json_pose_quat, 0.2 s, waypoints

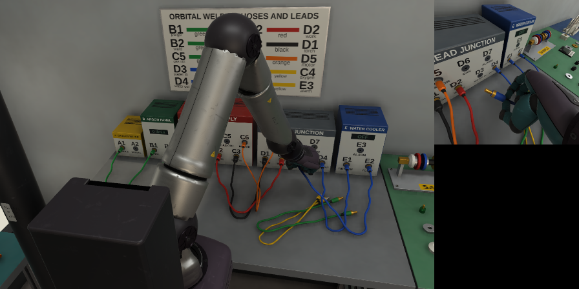R 558 -235 108, 37 21 -91, 47 -88 -1, 0, tips 18 36 106, 19 55 107, 7 45 64, -10 42 57, -22 42 52. Base. Camera -368 -211 761, 83 21 -53, 21 -98 -5
{"arm": {"position": [0.558, -0.235, 0.108], "rotation": [0.060, -0.947, -0.236, -0.208], "gripper": 0.000, "thumb": [0.018, 0.036, 0.106], "index": [0.019, 0.055, 0.107], "middle": [0.007, 0.045, 0.064], "ring": [-0.010, 0.042, 0.057], "little": [-0.022, 0.042, 0.052]}, "base": [0.000, 0.000, 0.000]}

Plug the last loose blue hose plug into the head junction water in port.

{"arm": {"position": [0.585, -0.246, 0.084], "rotation": [0.044, -0.967, -0.141, -0.209], "thumb": [0.019, 0.043, 0.103], "index": [0.020, 0.049, 0.105], "middle": [0.006, 0.045, 0.063], "ring": [-0.010, 0.043, 0.056], "little": [-0.021, 0.042, 0.052]}}
